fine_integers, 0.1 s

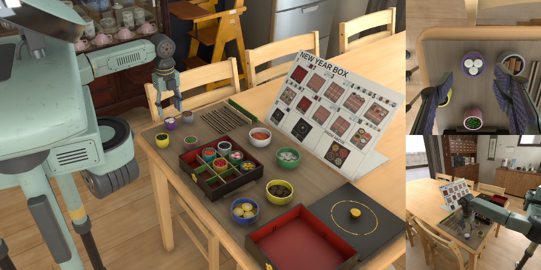R 479 432 810, 0 -1 -100, 97 23 0, 61. Base. Camera 241 -670 1523, 25 76 -60, 94 -34 -3
47912,43185,81036,19413,24598,-35,6141,0,0,0

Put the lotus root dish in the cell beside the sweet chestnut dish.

47923,43500,80236,19449,24640,66,6142,-4,-4,1
